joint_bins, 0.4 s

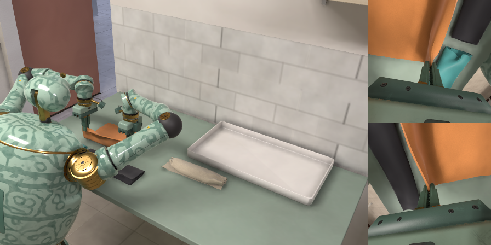R joints 138 34 -104 112 -96 103 127, 486 -124 68, -10 -1 -99, 99 8 -10, 3. L joints 132 37 -94 117 -103 110 -42, 465 126 72, -10 0 -100, -99 -8 10, 4. Torso joints 110. Base. Camera -521 -1063 972, 72 48 -50, 56 -83 2

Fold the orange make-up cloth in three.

119 113 118 89 141 146 91 8 118 122 120 98 141 136 102 10 128 128 128 128
